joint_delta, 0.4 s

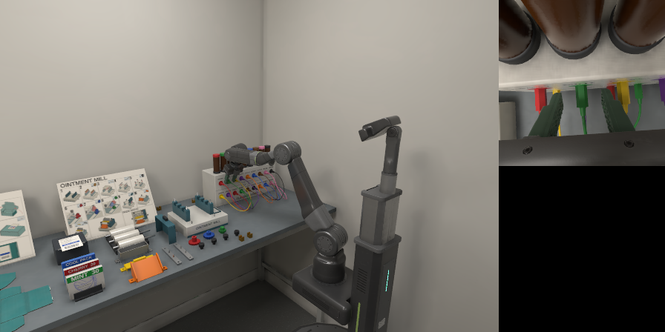R joints -13 40 51 -6 62 13, 760 71 155, 44 1 -90, 2 -100 0, 46. Torso joints 319. Base. Camera -703 1030 732, 77 -58 -27, -60 -80 -1

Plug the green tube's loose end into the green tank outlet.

R503430540496516495504 B500500500
